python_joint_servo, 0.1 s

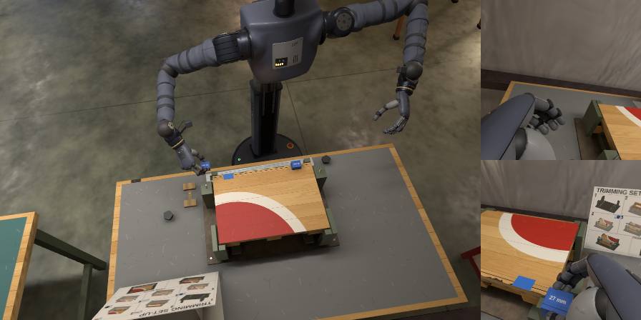R joints -47 46 40 111 96 -51 -4, 342 -429 233, 8 58 -81, 99 -14 0, 27, tips 15 25 124, 23 67 125, 6 67 125, -11 43 56, -22 41 51. L joints 41 94 -56 124 102 -20 41, 460 271 388, 7 -74 -67, -99 -11 1, 50, tips 15 -14 124, 21 -79 125, 4 -79 125, -13 -80 121, -28 -82 110. Torso joints 853. Base. Camera 1003 -405 1339, -50 10 -86, 27 96 -5
right.servo_j([-0.828, 0.809, 0.701, 1.938, 1.675, -0.885, -0.064])
right.gripper.move(0.027)
right.move_thumb(0.015, 0.025, 0.124)
right.move_index(0.023, 0.067, 0.125)
right.move_middle(0.006, 0.067, 0.125)
right.move_ring(-0.011, 0.043, 0.056)
right.move_little(-0.022, 0.041, 0.051)
left.servo_j([0.712, 1.640, -0.973, 2.164, 1.781, -0.341, 0.720])
left.gripper.move(0.050)
left.move_thumb(0.015, -0.014, 0.124)
left.move_index(0.021, -0.079, 0.125)
left.move_middle(0.004, -0.079, 0.125)
left.move_ring(-0.013, -0.080, 0.121)
left.move_little(-0.028, -0.082, 0.110)
torso.move(0.853)
base.move(0.000, 0.000, 0.000)

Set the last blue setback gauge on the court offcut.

right.servo_j([-0.784, 0.860, 0.589, 2.036, 1.530, -0.794, 0.139])
right.gripper.move(0.012)
right.move_thumb(0.018, 0.055, 0.113)
right.move_index(0.021, 0.052, 0.120)
right.move_middle(0.005, 0.051, 0.119)
right.move_little(-0.021, 0.041, 0.051)
left.servo_j([0.712, 1.639, -0.972, 2.164, 1.778, -0.342, 0.722])
left.move_thumb(0.015, -0.015, 0.124)
left.move_index(0.021, -0.080, 0.125)
left.move_ring(-0.012, -0.081, 0.121)
left.move_little(-0.028, -0.081, 0.110)
